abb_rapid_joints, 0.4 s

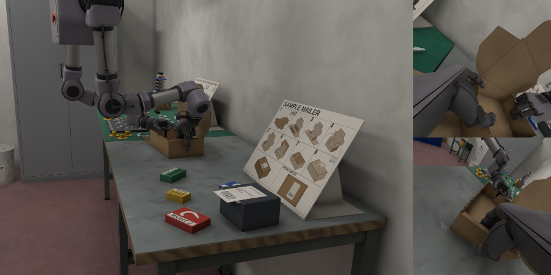R joints -1 -10 104 28 -100 -86, 371 -116 48, 3 1 -100, 0 100 1, 32, tips 15 23 124, 23 70 125, 5 70 125, -11 38 63, -27 37 59. L joints -12 12 91 97 -53 -8, 384 114 70, -3 -99 -17, -100 2 9, 40, tips 18 -10 124, 24 -85 127, 5 -44 74, -11 -40 66, -27 -38 59. Torso joints 582. Base. Camera -214 -1432 420, 45 86 -23, 89 -46 3
T_ROB_R: MoveAbsJ [-1.2,-9.5,103.5,28.5,-99.5,-85.5], vmax, fine, tool0;
T_ROB_R: g_MoveTo 31.9;
T_ROB_R: Set_thumb [15.2,23.3,124.0];
T_ROB_R: Set_index [22.6,70.2,125.1];
T_ROB_R: Set_middle [5.0,70.1,125.4];
T_ROB_R: Set_ring [-11.1,37.6,63.0];
T_ROB_R: Set_little [-27.0,37.5,59.0];
T_ROB_L: MoveAbsJ [-12.2,12.5,90.7,97.3,-53.0,-7.7], vmax, fine, tool0;
T_ROB_L: g_MoveTo 39.7;
T_ROB_L: Set_thumb [18.1,-9.8,123.6];
T_ROB_L: Set_index [23.9,-85.2,126.6];
T_ROB_L: Set_middle [5.0,-44.0,74.1];
T_ROB_L: Set_ring [-11.3,-40.2,66.3];
T_ROB_L: Set_little [-27.0,-37.5,59.3];
Set_torso [581.5];
Set_base [0.0,0.0,0.0];

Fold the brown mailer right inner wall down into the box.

T_ROB_R: MoveAbsJ [-1.0,-8.7,101.5,29.3,-99.2,-84.9], vmax, fine, tool0;
T_ROB_R: Set_thumb [15.3,23.4,124.1];
T_ROB_R: Set_index [22.7,70.3,125.1];
T_ROB_R: Set_middle [5.0,70.2,125.4];
T_ROB_R: Set_ring [-11.1,40.6,74.0];
T_ROB_R: Set_little [-27.3,37.2,58.6];
T_ROB_L: MoveAbsJ [-12.6,12.4,90.4,97.0,-53.1,-7.5], vmax, fine, tool0;
T_ROB_L: g_MoveTo 40.3;
T_ROB_L: Set_thumb [13.2,-9.2,123.6];
T_ROB_L: Set_index [24.2,-85.1,126.6];
T_ROB_L: Set_middle [5.0,-44.0,74.2];
T_ROB_L: Set_ring [-11.5,-40.2,65.9];
T_ROB_L: Set_little [-27.3,-37.4,59.0];
Set_torso [579.9];
